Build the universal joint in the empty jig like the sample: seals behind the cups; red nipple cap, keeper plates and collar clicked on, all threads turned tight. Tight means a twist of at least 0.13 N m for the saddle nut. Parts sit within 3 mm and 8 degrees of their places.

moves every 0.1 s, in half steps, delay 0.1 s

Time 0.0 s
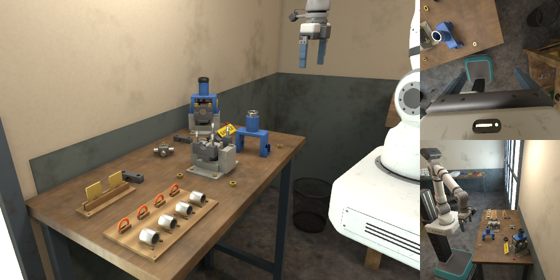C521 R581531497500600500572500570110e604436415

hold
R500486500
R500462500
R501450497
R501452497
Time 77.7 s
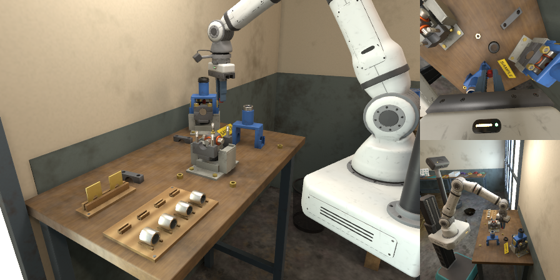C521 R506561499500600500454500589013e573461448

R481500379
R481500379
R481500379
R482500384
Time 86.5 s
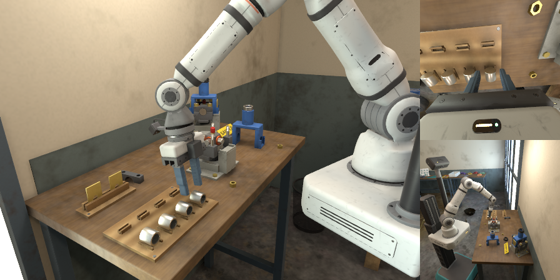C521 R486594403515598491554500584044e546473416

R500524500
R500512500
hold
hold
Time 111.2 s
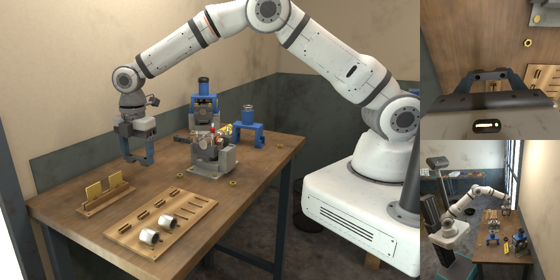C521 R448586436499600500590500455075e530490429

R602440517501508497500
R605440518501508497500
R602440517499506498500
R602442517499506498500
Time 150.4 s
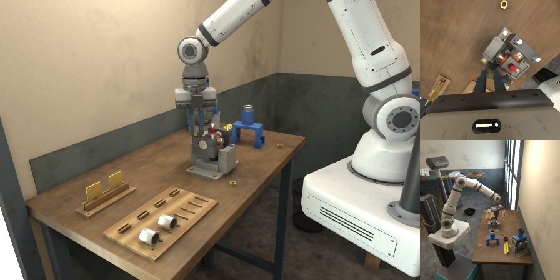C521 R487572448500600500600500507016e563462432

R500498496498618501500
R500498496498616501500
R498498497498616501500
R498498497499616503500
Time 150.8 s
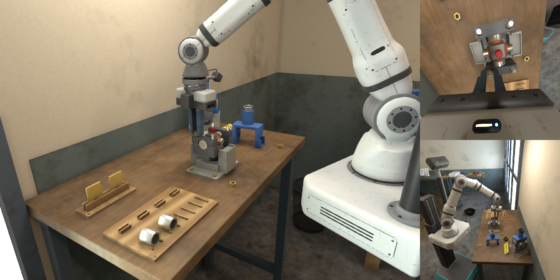C521 R487572448500600500561500421016e563462432

R498498497501614502500
R498498497500578500500
R497498499500532500500
hold
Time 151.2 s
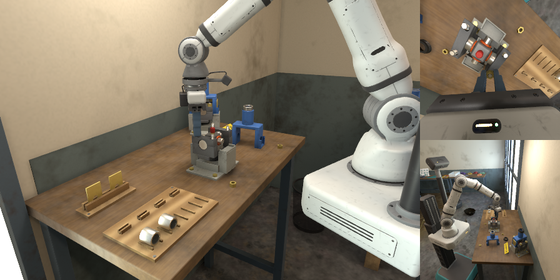C521 R487572447500600500509500400016e563462432

hold
R500500500500500500500
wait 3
R500500500500500500510
R500500500500500500508
hold
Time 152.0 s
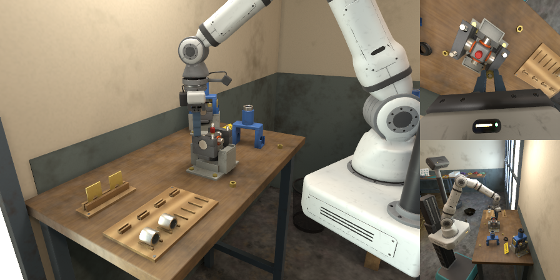C521 R487572447500600500508500400016e563462432

hold
R500500500500498500500
R499500498500468500500
R499498498500422500500
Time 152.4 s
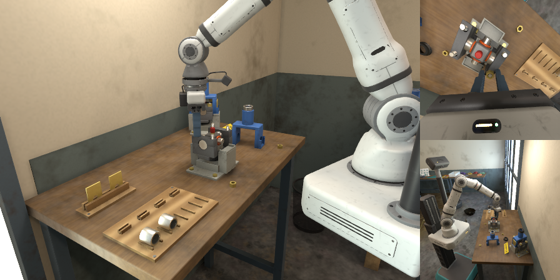C521 R487572447500600500508500400024e563462432

R499498498500392500500
R500498500500384500500
R500500500500384500500
R500500500500384500500
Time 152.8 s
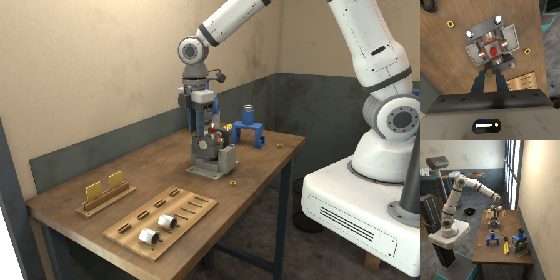C521 R487572447500600500578500437024e563462432

R500500500500384500500
R500500500500382500500
R500500500500382500500
R500498500500384500500
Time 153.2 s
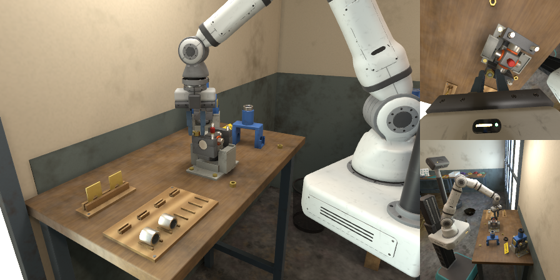C521 R487572447500600500598500520024e563462432

R500498500500384500500
R500500500500384500500
R500500500502384499500
R500500500502384499500
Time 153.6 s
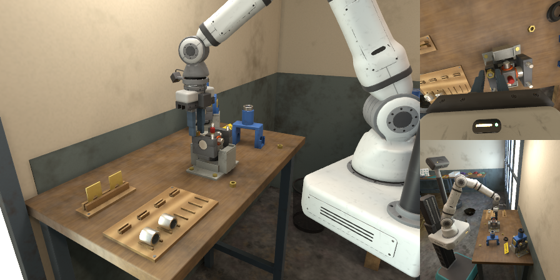C521 R487572447499600500548501588024e563462432

R500500500500382500500
R500500500500382500500
R500500500500384500500
R500500500502384499500
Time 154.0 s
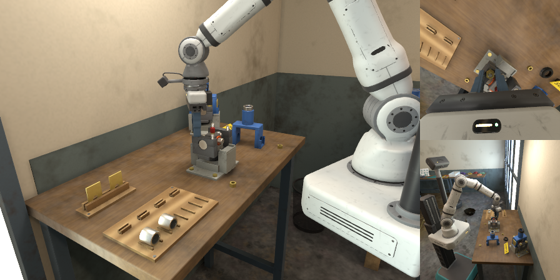C521 R487572447499600500464500593024e563462432

R500500500502384499500
R500498500500384500500
R500498500500382500500
R500500500500382500500
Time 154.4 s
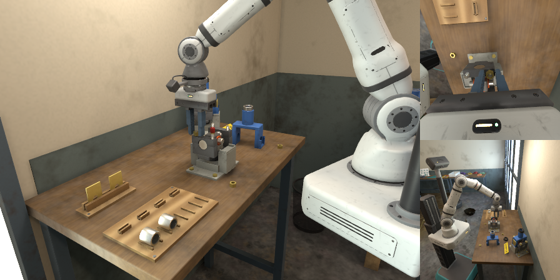C521 R487572447500600500410500543024e563462432

R500500500500384500500
R500500500500384500476
R502498499500414500500
R502500499500460500500
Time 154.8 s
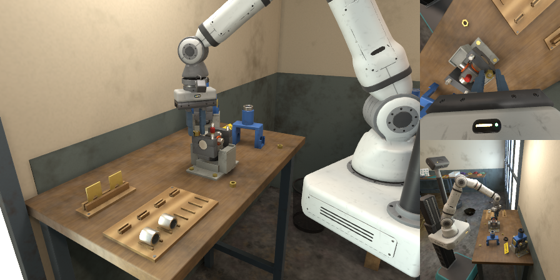C521 R487572447500600500409500458024e563462432

hold
hold
R498500501500532500500
R498500501500578500500
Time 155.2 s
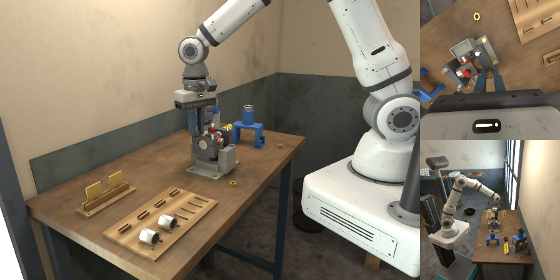C521 R487572447500600500418500442016e563462432

R500500500500608500500
R500500500500616500500
R500500500500616500500
R500500500500616500500
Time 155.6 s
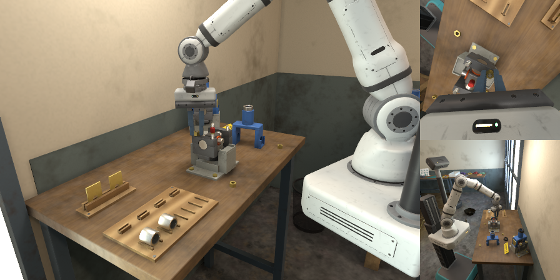C521 R487572447500600500400500509016e563462432

R500500500500618500500
R500500500500618500500
R500500500500616500500
R502500499500616500500
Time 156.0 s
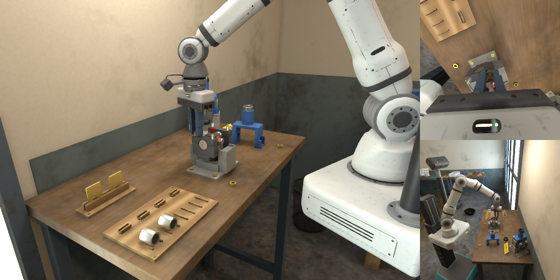C521 R487572447500600500452500588016e563462432

R502500499500616500500
R502500499500616500500
R502500499500618500500
R502500499500618500500
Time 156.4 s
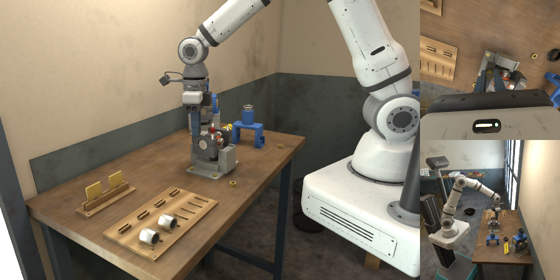C521 R487572448500600500536500593016e563462432

R501500497500616500500
R501500497500616500500
R501500497500616500500
R501500497498616501500
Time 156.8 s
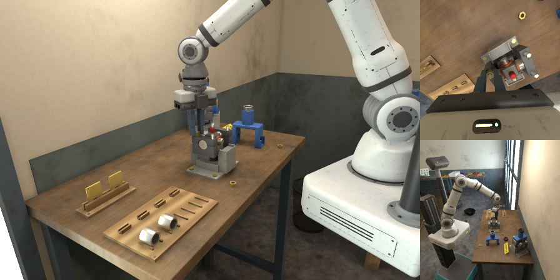C521 R487573448500600500591500542016e563462432

R501500497498618501500
R501500497500618500500
R499500498500616500500
R498500497501616502500
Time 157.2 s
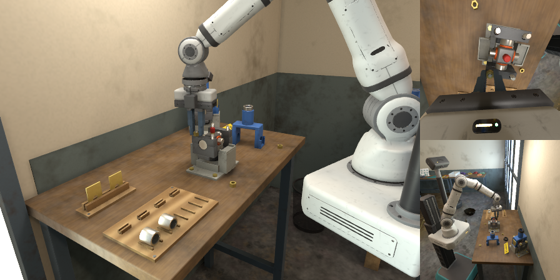C521 R487573448500600500585500448016e563462432

R498500497501618502500
R499500498501616502510
R499500498498586501508
R499500498498540501500
